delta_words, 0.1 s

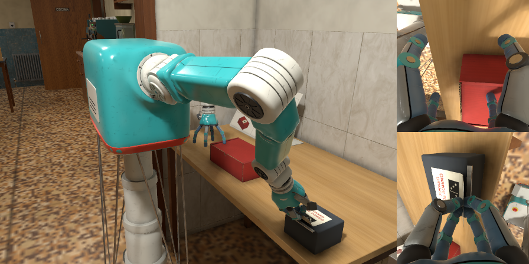R 271 500 739, 47 84 28, -86 38 33, 3, tips 0 -8 124, 8 0 124, 0 8 124, -8 0 125. L 47 519 1329, 2 98 -18, 26 17 95, 123, tips 0 68 123, 69 0 123, 0 -68 123, -69 0 123. Base. Camera 607, 0 34 94, 100 1 0

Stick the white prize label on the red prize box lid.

R right 7 up 31 away 5 close 3t500525482i465500469m500466470r532500470 L down 1 tipaway 0 open 1t500501500i500500500m500500500r500500500 B500500500
